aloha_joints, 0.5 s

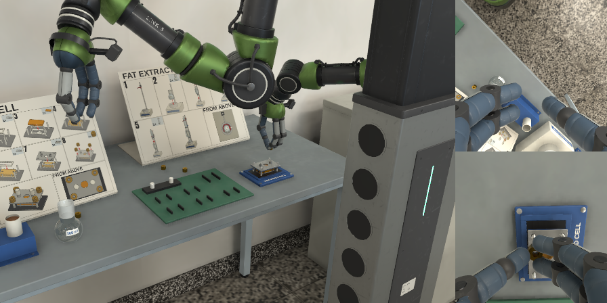R joints -29 -12 92 -22 -45 -144, 403 -74 89, -1 0 -100, -100 -7 1, 2, tips 0 -10 145, 12 10 146, -12 8 147. L joints 62 0 128 -39 -108 -129, 190 569 370, 0 0 -100, -67 74 0, 19, tips 0 19 146, 12 -17 146, -12 -17 146. Torso joints 803. Base. Camera -678 854 681, 75 -53 -40, -57 -82 2
[1.083, 0.009, 2.232, -0.685, -1.877, -2.258, 0.15, 0.000, 0.019, 0.146, 0.012, -0.017, 0.146, -0.012, -0.017, 0.146, -0.507, -0.209, 1.602, -0.390, -0.786, -2.513, 0.02, 0.000, -0.010, 0.145, 0.012, 0.010, 0.146, -0.012, 0.008, 0.147, 0.803, 0.000, 0.000, 0.000]

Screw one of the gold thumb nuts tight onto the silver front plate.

[1.083, 0.009, 2.232, -0.685, -1.877, -2.259, 0.16, 0.000, 0.019, 0.145, 0.012, -0.017, 0.145, -0.012, -0.017, 0.145, -0.458, -0.203, 1.527, -0.171, -0.636, -2.877, 0.00, 0.000, -0.005, 0.143, 0.012, 0.007, 0.145, -0.012, 0.004, 0.145, 0.803, 0.000, 0.000, -0.001]
